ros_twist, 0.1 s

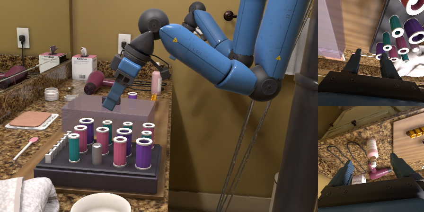R 355 -440 196, 39 -4 -92, 10 99 0, 94. L 511 261 163, 45 3 -89, -4 100 1, 49. Base. Camera 356 1045 399, 4 -96 -29, -100 -6 6

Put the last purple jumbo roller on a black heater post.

right_twist: {linear: {x: 0.000, y: 0.000, z: 0.000}, angular: {x: 0.00, y: 0.00, z: 0.00}}
right_gripper: {position: 0.094}
left_twist: {linear: {x: 0.003, y: -0.234, z: -0.017}, angular: {x: -0.06, y: 0.14, z: -0.33}}
left_gripper: {position: 0.050}
cmd_vel: {linear: {x: 0.000, y: 0.000}, angular: {z: 0.00}}
